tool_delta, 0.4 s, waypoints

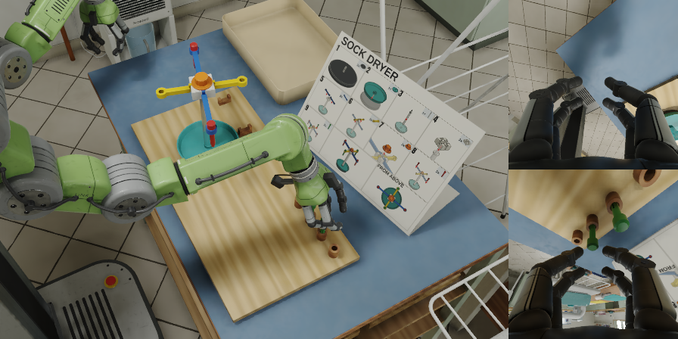R 171 994 625, 45 88 -14, 30 0 95, 27, tips 18 -21 147, 18 21 146, -18 21 146, -18 -21 146. L -389 953 1134, 0 100 0, 99 0 -12, 31, tips 19 24 147, 18 -24 147, -18 -24 147, -18 24 147. Base. Camera 1108, 0 80 60, 100 0 0

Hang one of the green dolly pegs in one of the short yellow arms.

R506500511500499501500t500500500i500500500m500499500r500500500 L500500500500500500499t500499500i500500500m500500501r500500501
